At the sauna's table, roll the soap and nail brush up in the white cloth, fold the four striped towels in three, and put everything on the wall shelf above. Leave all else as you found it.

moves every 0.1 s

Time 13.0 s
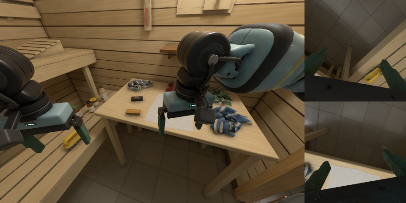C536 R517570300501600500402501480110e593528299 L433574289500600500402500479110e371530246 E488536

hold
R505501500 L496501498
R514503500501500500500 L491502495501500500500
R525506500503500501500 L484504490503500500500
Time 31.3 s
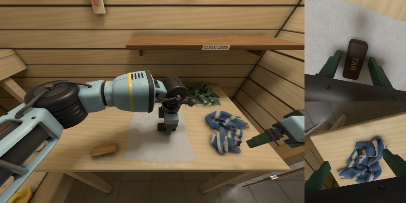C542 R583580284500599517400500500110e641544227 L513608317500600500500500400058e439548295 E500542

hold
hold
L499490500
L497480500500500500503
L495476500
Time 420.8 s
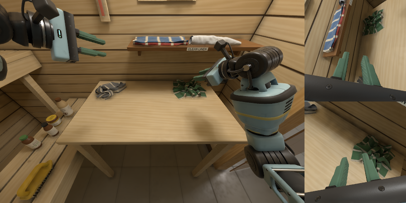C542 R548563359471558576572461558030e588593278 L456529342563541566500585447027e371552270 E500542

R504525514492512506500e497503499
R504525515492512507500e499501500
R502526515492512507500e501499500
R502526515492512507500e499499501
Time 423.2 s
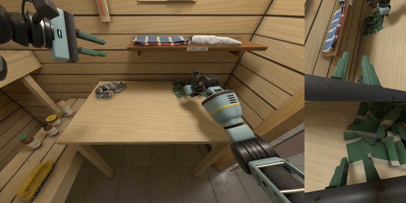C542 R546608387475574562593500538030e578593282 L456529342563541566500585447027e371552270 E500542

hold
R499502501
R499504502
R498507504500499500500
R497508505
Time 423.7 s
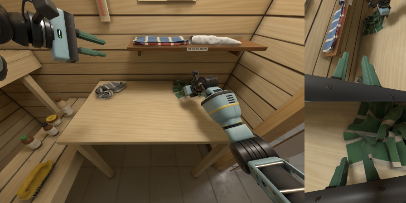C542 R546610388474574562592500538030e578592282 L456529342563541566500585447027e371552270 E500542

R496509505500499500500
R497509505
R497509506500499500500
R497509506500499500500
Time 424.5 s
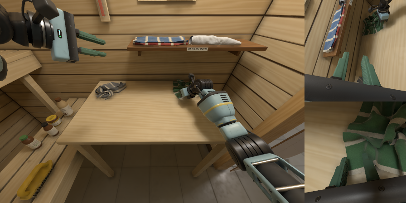C542 R543616391473574561591500540030e574591284 L456529342563541566500585447027e371552270 E500542

hold
R500501500
R500503500
R500504500
R500504500
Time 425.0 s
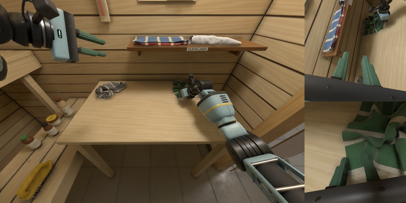C542 R544617391473574561592500540030e574591284 L456529342563541566500585447027e371552270 E500542

R500503500
R500503500
R500504500
R500505500
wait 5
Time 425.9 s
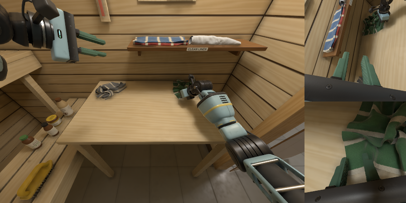C542 R544617392473574562592500540030e574592284 L456529343563541566500585447027e371553270 E500542

R500505500500499499500
hold
R500505500499500500500
R500505500499500500490
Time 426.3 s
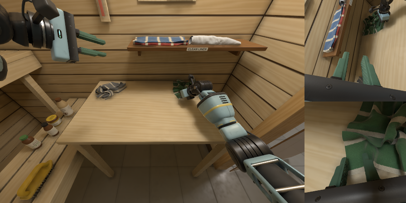C542 R544617392473574562591499541029e574592283 L456529343563541566500585447027e371553270 E500542

R500505500499500500490
R500505500499500500492
hold
R500506500
hold
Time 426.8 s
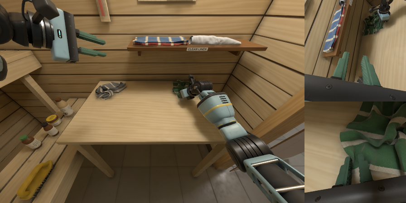C542 R543617392473573562591499541015e574592283 L456529343563541566500585447027e371553270 E500542

R500505499499500500493
R500505500499500500493
R501506500499500499495
hold
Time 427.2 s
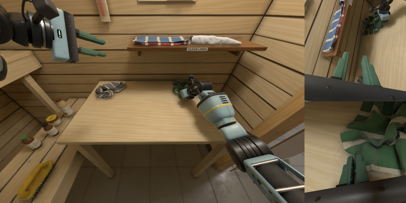C542 R543618392473573562591499541006e574592283 L456529343563541566500585447027e371553270 E500542

hold
hold
R501505500
hold
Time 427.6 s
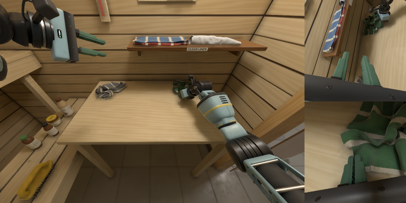C542 R543618392473573562591499541002e574592283 L456529343563541566500585447027e371553270 E500542

hold
hold
R501506500
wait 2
R502502497
R503497493 L500501500499500499500
R504489488499500501500 L499502499498501498500
R504480485 L498502497498501497503
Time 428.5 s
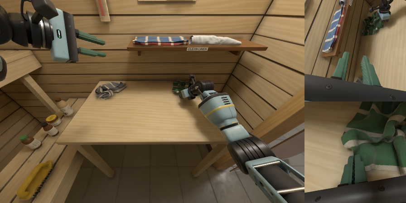C542 R544616388473574562591499541002e577593282 L456530342564541565501584446027e371553269 E500542

R503475482500499501500 L498503497498501496500
R501472480501498501500 L498505496497501495500
R499469477502495502500 L498506496497502494500
R498465474503493502500 L497506495496502493503
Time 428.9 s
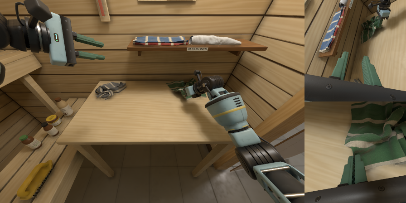C542 R545604380469572562590500544002e583595278 L455531341568539562506582442030e369555267 E500542

R497462472503492502500e513501494 L496507494495502493500
R495460472502492502500e510499496 L496508493495502493500
R495459475503492502500e509494500 L496508493496502493500
R495457480503491502500e508490504 L496508493496502492503
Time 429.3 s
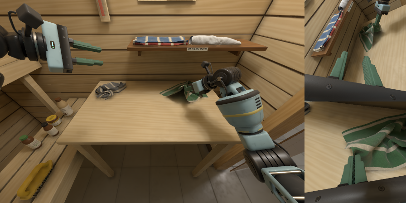C542 R543587368461569561584501554002e588595277 L453535338574535558513576437033e366559263 E500542

R495457484503490503500e505486508 L497508493495502491500
R493456487503489504500e502484510 L497509493494503491500
R492455489503488504500e500481511 L497509493494503491500
R491454490503487504500e498479513 L496509492494503491505
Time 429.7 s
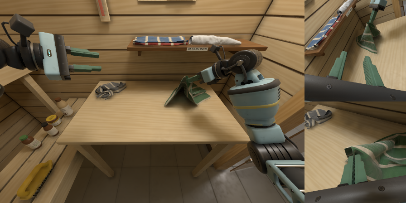C542 R541568362448564557575502566002e590588280 L451538335580530552520569430036e364563258 E500542

R491453491504488504500 L497509492495503490500
R491454491504488504500 L497510492495503490500
R491454492503488504500 L497510492494502491500
R491454493503488504500 L498509492494502491503
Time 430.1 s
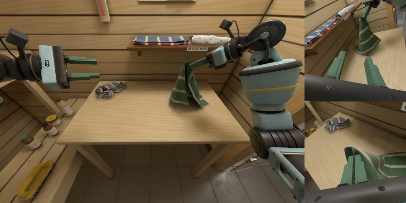C542 R537548358435558549562502579002e588577286 L450542331586522547527559424041e361567252 E500542

R491454494503488504500e489471514 L499509492494503491500
R490455494503488504500 L500510492494503491500
R490455495503489505500 L501509492495503490500
R491452496503491505500 L501509492495503491504
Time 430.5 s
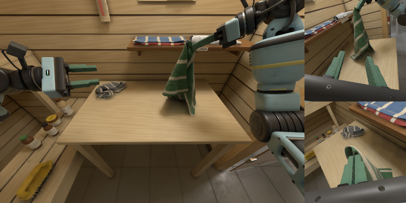C542 R533528355424552539547502588002e584564292 L450546327590513542531548418044e360572248 E500542

R492450496502491505500 L501509493494502491500
R491448496502491505500e486458507 L501508493494502491500
R491450497502491506500e484459505 L502509492495503491500
R491452497502492506500 L502509492495503491504
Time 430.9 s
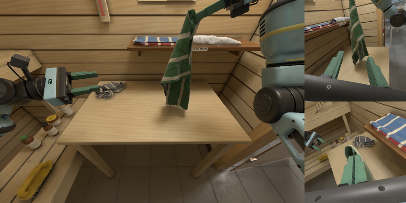C542 R529506354416545530534502594002e579546295 L450550324592504538534537413048e361577244 E500542

R491458497502492506500 L502509493495503491500
R490463496503491505500 L502508493495502491500
R490474495503491505500 L502508493494502491500
R490483494502492505500 L502508493495503492504
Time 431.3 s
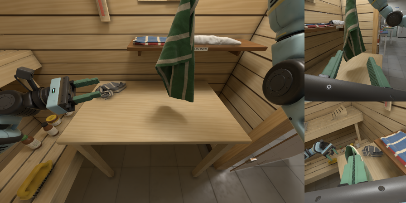C542 R525491352409537520522501598002e574531294 L451553321594494535535525410052e362583241 E500542

R491496491501493504500 L502508493495503492500
R490506486500493502500 L503508493495502492500
R489515480500494500500 L503508493496502493500
R489519476500494500500e506529504 L503508494496502493500
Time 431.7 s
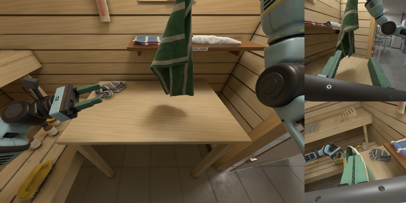C542 R521492346407534511512501599002e572536295 L452557318594486532534514407056e365590237 E500542

R491520476500494500500e513528501 L503506495496502493500
R492519478500495500500e511525500 L503505495496502494503
R493518481500496499500 L502505496497502495500
R493518483500497499500 L502504496498501496500
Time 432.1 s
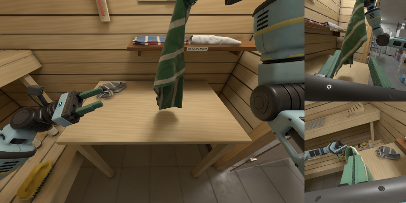C542 R516500337406535505505501600002e576547295 L453559316593479531532506406059e367595235 E500542

R495517484500498499500 L501503497498500497500e506509496
R496516484499498499500 L501503497498501498500e507510496
R496516485499498498500 L502503498498501497500
R496516487500498498500 L501503499499501497500
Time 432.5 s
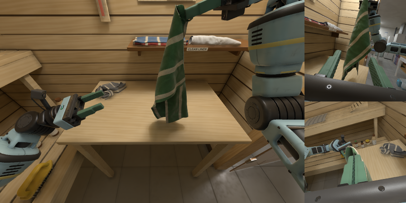C542 R514508330407536502503501600002e577556295 L454561315592476530532502405059e370599234 E500542

R497513489500498499500 L501501499499501498500
R499509492500498500500e507509497 L500500499499500499500
R500505496
hold
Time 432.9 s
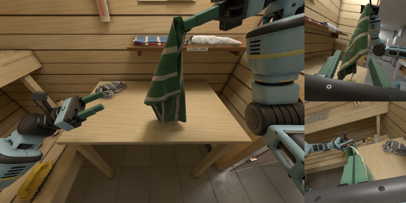C542 R514512326407537500501501600002e579560294 L454561314592474530531500405059e371600233 E500542

hold
hold
hold
hold
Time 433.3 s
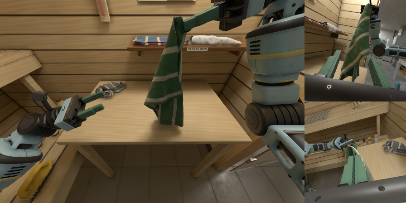C542 R514512326407537500500501600002e579560294 L454561314592474530531500405059e371600233 E500542

hold
hold
hold
hold
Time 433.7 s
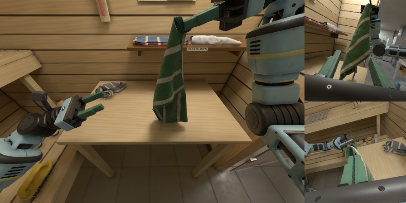C542 R514512326407537500500501600002e579560294 L454561314592474530531500405059e371600233 E500542

hold
hold
hold
hold
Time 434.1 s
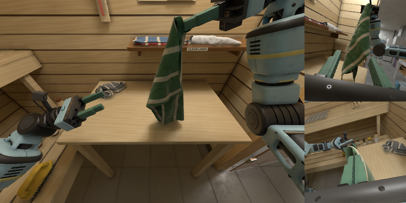C542 R514512326407537500500501600002e579560294 L454561314592474530531500405059e371600233 E500542

hold
hold
hold
hold
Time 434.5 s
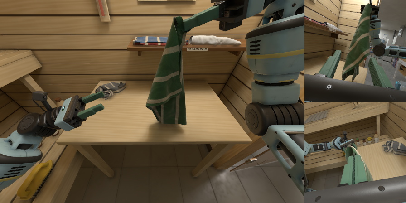C542 R514512326407537500500501600002e579560294 L454561314592474530531500405059e371600233 E500542

hold
hold
hold
hold
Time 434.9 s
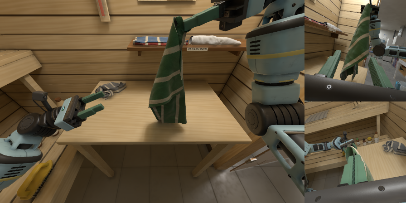C542 R514512326407537500500501600002e579560294 L454561314592474530531500405059e371600233 E500542

hold
hold
hold
hold
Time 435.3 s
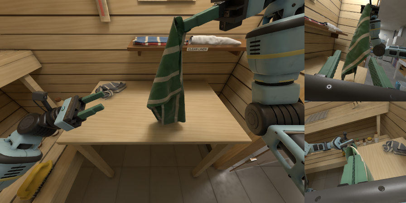C542 R514512326407537500500501600002e579560294 L454561314592474530531500405059e371600233 E500542

hold
hold
hold
hold
